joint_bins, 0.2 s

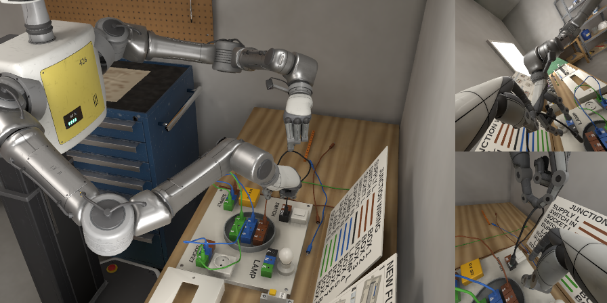R joints 60 30 -58 91 66 -56 35, 679 49 176, -25 28 -93, 79 61 -3, 19, tips 15 26 134, 16 75 136, 7 47 80, -11 44 71. L joints 58 47 -39 93 101 -59 -33, 703 94 294, 8 -33 -94, -21 92 -34, 0, tips 19 -46 123, 19 -58 124, 7 -49 67, -11 -47 60. Torso joints 800. Base. Camera 912 -895 966, -30 77 -56, 94 35 -3

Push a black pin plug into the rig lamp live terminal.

130 121 126 128 127 122 137 51 128 128 128 128 128 128 128 128 128 128 128 128 128 128 128 128 128 128 128 1 128 128 128 128 128 128 128 128 128 128 128 128 128 128 128 128
